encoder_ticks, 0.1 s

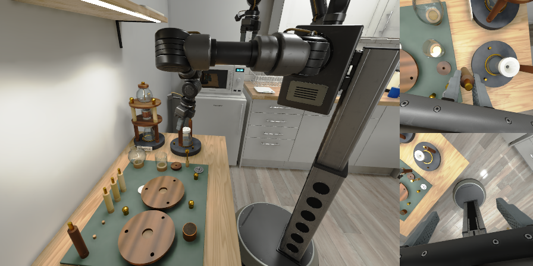R joints 158 3 -124 111 -35 54 -155, 385 -38 1327, 0 0 -100, 0 -100 0, 110. L joints 93 45 -112 114 -68 -23 -12, 518 320 971, 29 6 -95, 21 -98 0, 22. Torso joints 838. Base. Camera -37 895 1361, 53 -71 -47, -79 -61 3
3848,2085,641,3313,1651,2659,280,110,3102,2562,779,3345,1276,1784,1917,22,838,0,0,2048

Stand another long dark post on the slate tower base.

3847,2086,640,3313,1651,2658,279,110,3065,2478,785,3341,1281,1753,1928,12,838,0,0,2048
